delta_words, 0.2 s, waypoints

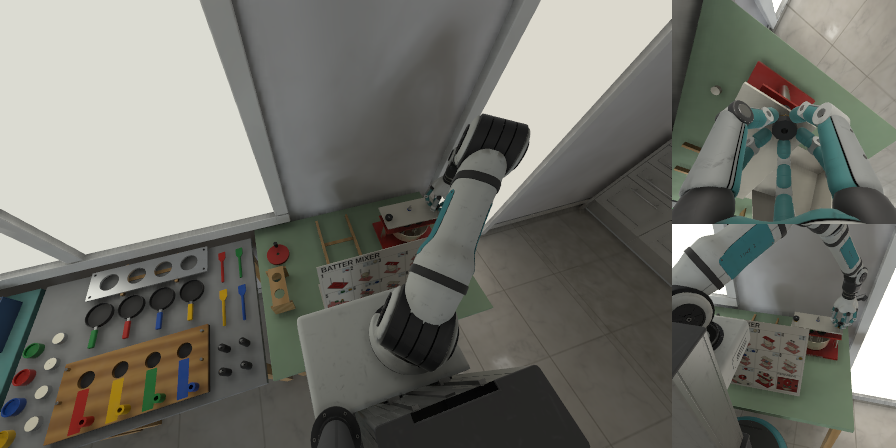R 427 815 646, 0 100 0, -7 0 -100, 31, tips 0 -24 146, 23 -7 147, 14 19 147, -14 19 146, -23 -7 146. Base. Camera 1795, 0 83 56, 100 0 0

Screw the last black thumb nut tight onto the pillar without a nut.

R left 1 ccw 26 open 4t500499500i501499499m501501500r499502500l498500500 B500500500
